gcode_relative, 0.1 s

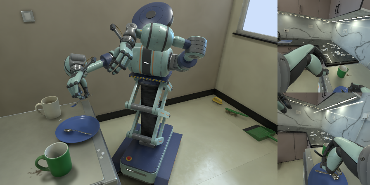R 693 -75 162, 20 49 -85, 95 12 30, 0, tips 18 36 106, 19 53 108, 7 44 64, -10 43 57. L 650 46 305, 60 -35 -72, -66 -73 -19, 25, tips 15 -27 125, 24 -66 125, 6 -67 125, -10 -40 66. Camera 1265 417 586, -81 -33 -48, -38 93 0

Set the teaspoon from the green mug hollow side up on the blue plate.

T1 G91 G1 X-0.3 Y-1.7 Z-6.3 A-3.8 B0.5 C0.0 S0.0
T2 G91 G1 X0.0 Y0.0 Z0.0 A0.0 B0.0 C0.0 S24.9
